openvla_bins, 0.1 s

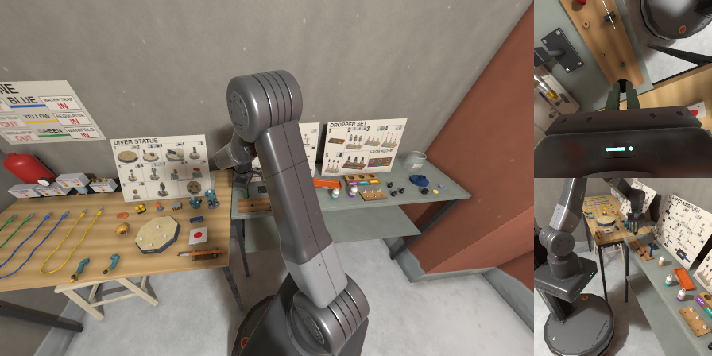R -96 74 811, 0 74 67, -24 65 -72, 11. Base. Head 36 42. Camera 681, 0 -74 -67

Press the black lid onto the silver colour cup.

133 111 123 128 128 128 0 128 128 128 128 128
